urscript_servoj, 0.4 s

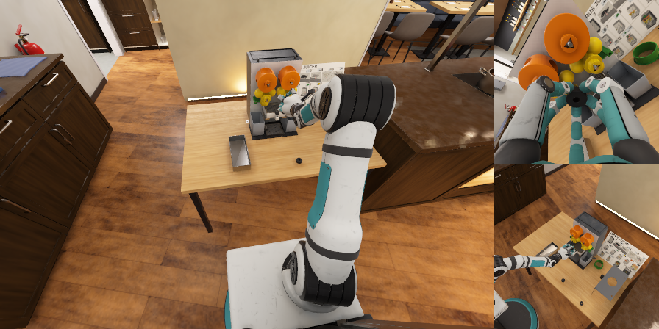R joints 15 32 103 -25 -31 -149, 815 -147 293, 96 -3 -29, -27 23 -93, 27, tips 0 -22 145, 20 -7 146, 12 17 146, -13 17 146, -20 -7 146. Torso joints 603. Base. Head -9 52. Camera 17 175 823, 61 -9 -78, -15 -99 0
servoj([0.2651, 0.5619, 1.8048, -0.4411, -0.5405, -2.6032])
rq_move(212)
set_thumb([0.000, -0.022, 0.145])
set_index([0.020, -0.007, 0.146])
set_middle([0.012, 0.017, 0.146])
set_ring([-0.013, 0.017, 0.146])
set_little([-0.020, -0.007, 0.146])
set_torso([0.603])
set_base([0.000, 0.000, 0.0000])
set_head([-0.1498, 0.8997])

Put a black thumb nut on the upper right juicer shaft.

servoj([0.3499, 0.6944, 1.6748, -0.4717, -0.8224, -2.8598])
rq_move(235)
set_thumb([0.000, -0.002, 0.133])
set_index([-0.007, -0.002, 0.128])
set_middle([-0.006, -0.007, 0.126])
set_ring([0.003, -0.005, 0.129])
set_little([0.008, 0.002, 0.127])
set_base([0.000, 0.000, 0.0001])
